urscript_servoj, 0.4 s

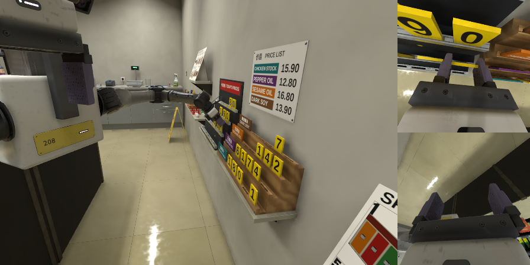R joints 141 41 -123 85 -55 98 -144, 518 -294 420, 0 0 -100, 0 -100 0, 94. L joints 119 93 -120 105 56 -60 53, 474 635 165, 57 35 -74, 53 -85 0, 45. Torso joints 254. Base. Camera 757 -416 454, -35 88 -31, 93 38 2
servoj([2.4542, 0.7165, -2.1419, 1.4882, -0.9532, 1.7025, -2.5192]) # right
rq_move(0) # right
servoj([2.0746, 1.6314, -2.0973, 1.8287, 0.9768, -1.0529, 0.9194]) # left
rq_move(132) # left
set_torso([0.254])
set_base([0.000, 0.000, 0.0000])

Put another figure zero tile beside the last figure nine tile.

servoj([2.0378, 1.6235, -2.1202, 1.8214, 0.9474, -1.0036, 0.9572]) # left
rq_move(159) # left
set_base([0.000, 0.000, 0.0003])
